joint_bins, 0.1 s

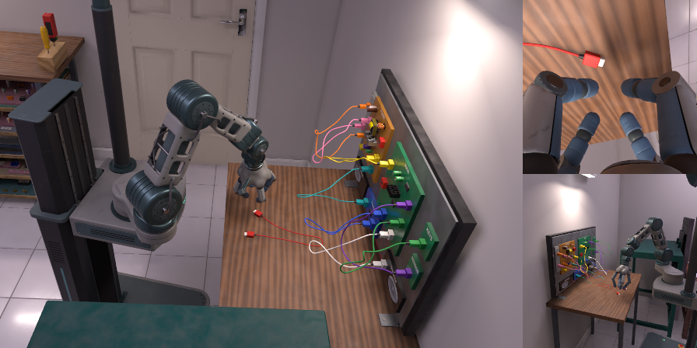R joints 48 -97 18 122 -10 25 -69, 389 209 85, 5 30 -95, -55 80 23, 44, tips 0 -32 157, 32 0 157, 0 32 157, -32 0 157. Torso joints 581. Base. Camera 528 -918 1068, -9 78 -62, 98 18 9

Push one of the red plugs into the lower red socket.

139 128 136 118 114 133 104 70 128 128 128 128 128 128 128 128 128 128 128 128 128 128 128 128
